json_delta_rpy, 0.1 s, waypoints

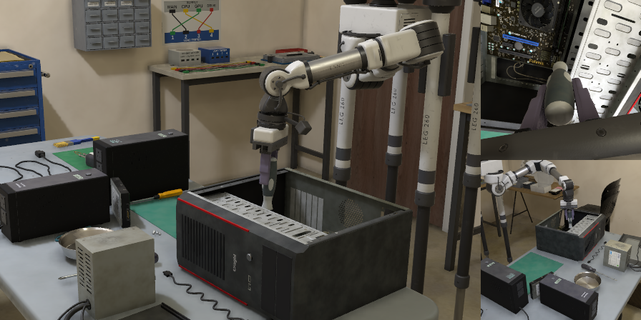R 739 134 231, 8 0 -100, 90 44 7, 31. Base. Camera 1837 1256 731, -64 -71 -28, -75 67 1

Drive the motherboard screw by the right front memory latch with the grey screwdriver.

{"arm": {"position": {"x": -1.0, "y": -0.4, "z": -4.9}, "rotation": {"roll": 1.2, "pitch": 0.0, "yaw": -19.3}, "grip": 0.20}, "base": {"forward": 0.0, "left": 0.5, "turn_left": 0.0}}
